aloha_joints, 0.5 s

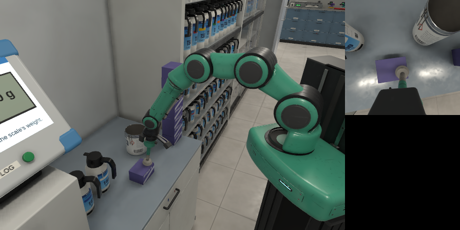R joints 50 56 30 63 -17 19 12, 390 -433 62, 7 -23 -97, -73 -67 11, 40. Torso joints 801. Camera 563 440 816, -28 -82 -49, -95 31 1
[0.872, 0.972, 0.519, 1.104, -0.290, 0.340, 0.209, 1.00, 0.801]

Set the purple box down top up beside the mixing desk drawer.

[0.921, 0.736, 0.499, 1.299, 0.008, 0.355, -0.108, 1.00, 0.801]
